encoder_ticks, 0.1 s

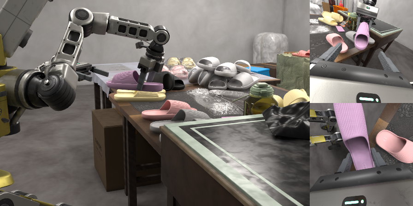R joints 136 -14 124 88 56 94 -143, 439 -317 872, 2 36 -93, 100 -5 0, 56. L joints 62 21 -48 100 102 -52 -31, 441 -98 892, 0 -98 -21, -100 0 0, 110. Torso joints 159. Camera -808 -991 1153, 87 44 -24, 45 -89 -1
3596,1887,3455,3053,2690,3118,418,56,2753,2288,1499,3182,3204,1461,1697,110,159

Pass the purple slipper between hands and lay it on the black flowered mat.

3597,1887,3454,3052,2690,3119,418,47,2753,2286,1498,3182,3202,1462,1699,110,159
